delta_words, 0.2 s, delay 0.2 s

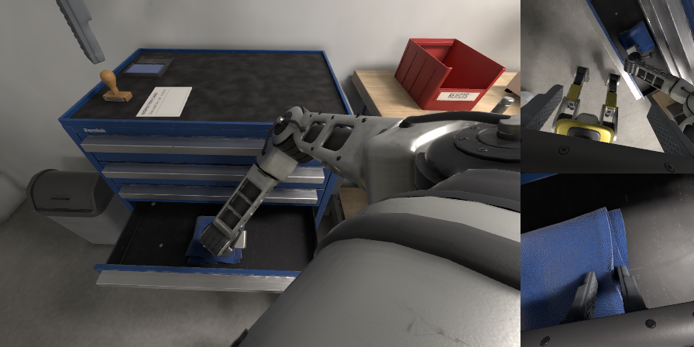R -92 655 318, 2 90 43, 100 0 -4, 28. L -185 63 159, 0 100 0, 73 0 68, 110. Camera 1260, 0 74 67, 100 0 0

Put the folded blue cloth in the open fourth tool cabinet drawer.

R left 4 down 1 tipaway 0 close 10
